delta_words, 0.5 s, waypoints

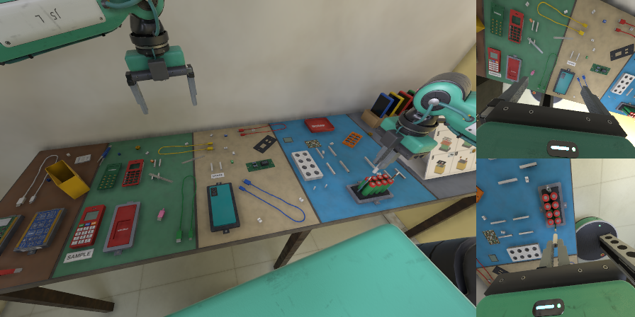R 409 387 348, -1 100 0, 20 0 -98, 9. L -172 239 415, 0 100 0, 94 0 33, 110. Base. Camera 559, 0 73 69, 100 0 0

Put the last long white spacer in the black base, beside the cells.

R right 3 down 19 tipaway 0 close 9 L right 0 B500500500
